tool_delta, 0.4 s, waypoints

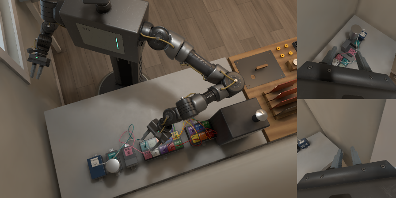R -627 1312 593, -27 34 -90, -96 0 28, 26. L 27 1198 192, -51 71 -48, -68 0 74, 60. Base. Camera 1489, 2 94 33, 100 -2 0

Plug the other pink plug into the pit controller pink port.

R500500500500500500500 L509499495497501502500
